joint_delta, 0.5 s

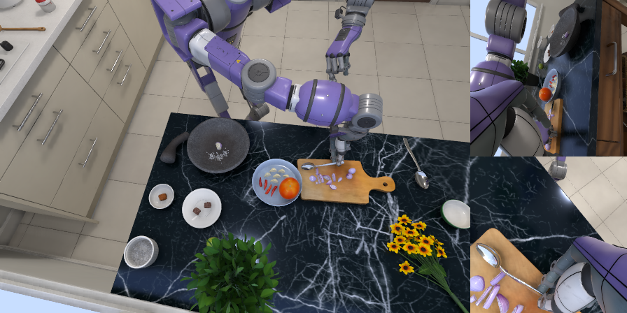R joints 116 -6 -82 32 78 -89 -113, 657 -7 38, 54 -31 -78, -68 38 -62, 0, tips 15 38 125, 23 53 126, 7 51 126, -10 43 55. L joints 112 76 -72 134 91 -45 -40, 458 150 160, 55 -5 -83, -4 100 -9, 25, tips 15 -19 125, 15 -74 126, 6 -44 74, -10 -40 66. Torso joints 346. Camera 746 -420 773, -38 19 -91, 58 81 -7

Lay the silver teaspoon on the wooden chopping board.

R500500500500500500500513t500490500i500511500m500512500r500498504 Lt500500500i500500500m500500500r500500500
